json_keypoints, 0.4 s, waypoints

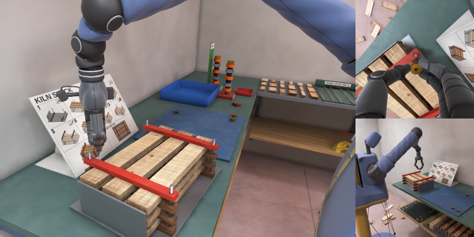R 725 276 1043, 3 -1 -100, 86 -51 3, 17, tips 0 -20 176, 15 18 177, -15 20 178. Base. Camera 193 617 1372, 55 -74 -39, -79 -61 5
{"arm": {"points": [722.0, 277.5, 1162.6, 709.2, 285.2, 1042.1, 740.9, 266.3, 1043.2], "thumb": [0.0, -20.3, 175.8], "index": [15.2, 18.0, 177.4], "middle": [-15.2, 20.5, 178.2]}, "base": [0.0, 0.0, 0.000]}

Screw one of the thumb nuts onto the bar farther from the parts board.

{"arm": {"points": [726.0, 285.3, 1161.1, 719.4, 289.3, 1040.8, 738.7, 277.8, 1041.5], "thumb": [0.0, -0.1, 167.6], "index": [15.2, 3.9, 172.3], "middle": [-15.2, 0.5, 170.2]}, "base": [-0.1, -0.1, 0.000]}
